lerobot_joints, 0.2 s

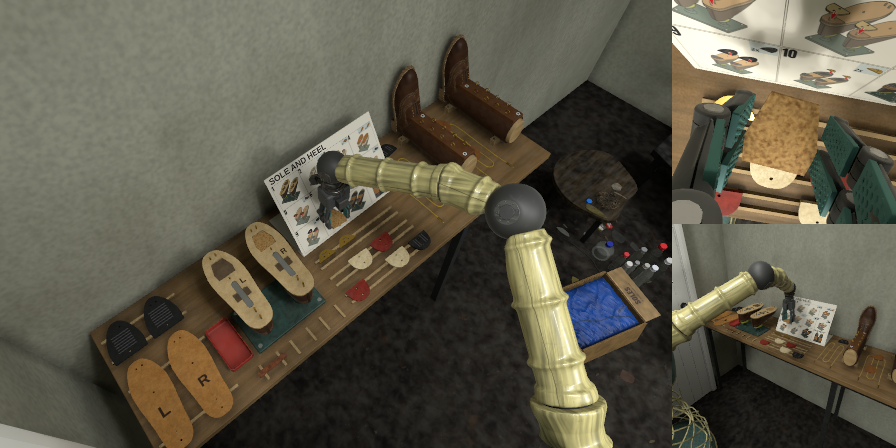R joints 121 22 36 71 -46 -67 23, 927 -223 143, 0 1 -100, 3 -100 -1, 56. Torso joints 613. Base. Camera 267 175 1299, 46 -28 -84, -55 -83 -3
{"j1.pos": 121.4, "j2.pos": 21.8, "j3.pos": 36.4, "j4.pos": 70.6, "j5.pos": -45.5, "j6.pos": -67.4, "j7.pos": 23.5, "grip.pos": 50, "t1.pos": 613.4, "forward.pos": 0.0, "left.pos": 0.0, "turn_left.pos": 0.0}

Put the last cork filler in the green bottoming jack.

{"j1.pos": 121.6, "j2.pos": 18.2, "j3.pos": 37.9, "j4.pos": 67.0, "j5.pos": -43.6, "j6.pos": -70.2, "j7.pos": 26.3, "grip.pos": 41, "t1.pos": 613.6, "forward.pos": 0.0, "left.pos": 0.0, "turn_left.pos": 0.0}
